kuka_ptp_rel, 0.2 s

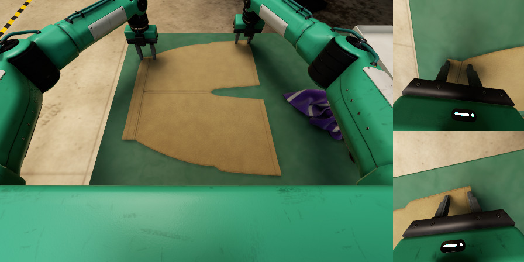R joints 78 14 -76 37 67 -71 24, 873 -205 797, 31 0 -95, -1 -100 0, 45. L joints 79 22 -80 54 78 -88 -148, 770 204 795, 0 0 -100, 1 -100 0, 43. Torso joints 531. Base. Head 0 60. Camera 122 0 1305, 49 0 -87, 0 -100 0

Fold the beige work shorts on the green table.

R: PTP_REL {A1 0.20, A2 -1.10, A3 0.08, A4 -1.57, A5 0.08, A6 -0.26, A7 -0.49}
R: GRIP(34.6)
L: PTP_REL {A1 0.01, A2 -0.54, A3 0.00, A4 -0.21, A5 -0.17, A6 -0.08, A7 0.38}
L: GRIP(35.5)
